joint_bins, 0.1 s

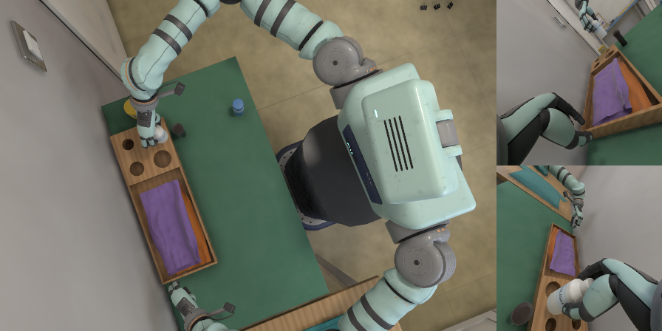R joints 71 79 -56 96 127 -67 -8, 542 -273 169, -1 0 -100, 58 82 0, 33, tips 12 16 104, 17 61 105, 3 61 105. L joints 61 43 -42 70 111 -58 -26, 638 131 72, 14 -24 -96, -47 84 -27, 7, tips 12 -26 105, 13 -53 105, 5 -37 63. Torso joints 224. Base. Camera 386 -3 1165, -4 -10 -99, -93 36 0

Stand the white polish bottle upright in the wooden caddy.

136 110 127 104 131 118 122 56 128 128 128 128 128 128 128 128 128 128 128 128 128 128 128 128 22 128 128 128 128 128 128 128 128 128 128 128 128 128
